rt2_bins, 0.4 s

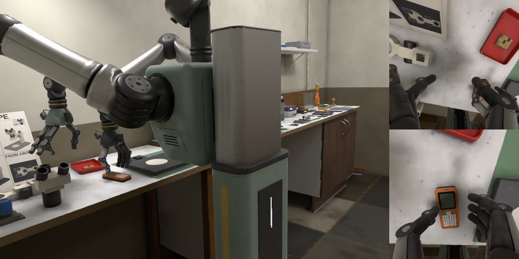R 448 89 43, 0 -5 -100, 22 -97 5, 55, tips 0 -38 144, 23 35 146, 0 35 147, -23 35 147. L 524 247 135, 1 0 -100, 22 -97 0, 70, tips 0 44 144, 23 -103 129, 0 -43 145, -23 -103 129. Base. Camera -578 661 372, 70 -69 -17, -70 -71 -4

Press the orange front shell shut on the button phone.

0 126 112 122 128 128 128 144 128 128 128 128 128 128 128 128 128 128 128 128 128 128 128 128 128 128 114 128 128 128 128 128 128 128 128 128 128 128 128 128 128 128
